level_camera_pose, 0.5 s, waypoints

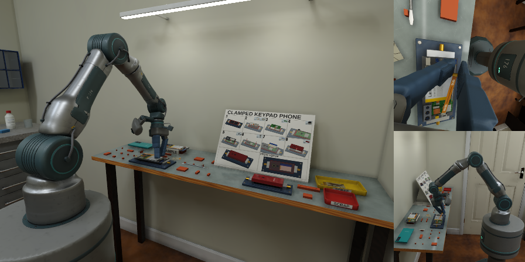R -184 350 1017, 6 93 -36, -58 -26 -77, 10. Base. Camera 405, 0 22 98, 100 -1 0
R454588504506593464442474423010 B500500500

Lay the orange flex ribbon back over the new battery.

R458589504512592464453473416008
